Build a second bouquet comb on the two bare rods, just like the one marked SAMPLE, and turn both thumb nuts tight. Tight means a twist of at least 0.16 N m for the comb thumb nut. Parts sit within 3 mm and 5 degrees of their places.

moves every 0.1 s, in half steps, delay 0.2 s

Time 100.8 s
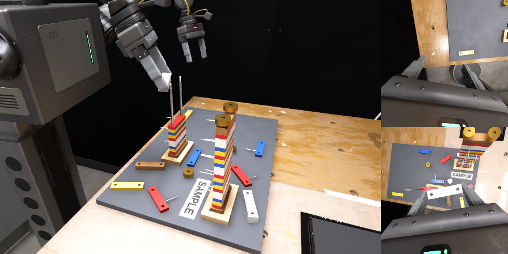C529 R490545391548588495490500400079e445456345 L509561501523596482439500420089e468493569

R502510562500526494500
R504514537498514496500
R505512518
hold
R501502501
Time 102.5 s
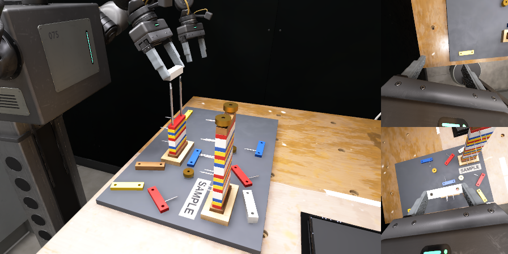C529 R494548405550585481465500406079e450456367 L509561501523596482439500420089e468493569

R500506500
R499508501
R500510500
hold
hold
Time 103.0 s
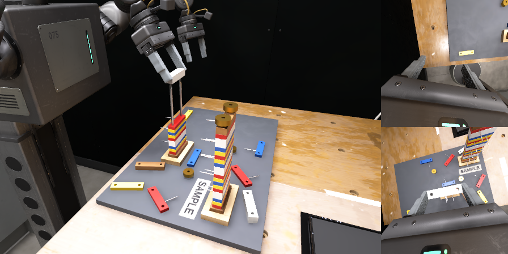C529 R495549404550585481465500406079e452457368 L509561501523596482439500420089e468493569

hold
hold
R499520501
R499544501
R500570500
R499586499e546544529
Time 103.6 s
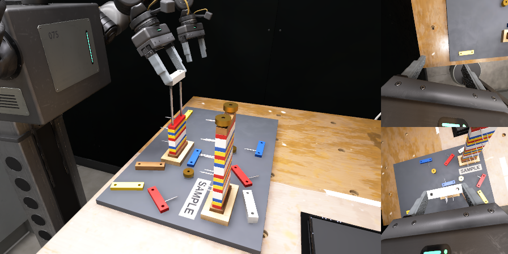C529 R495553405550584481465500406079e454459369 L509561501523596482439500420089e468493569

R501594499e549552535
R500590500e548554536
R497574500
R497556500
R500534500
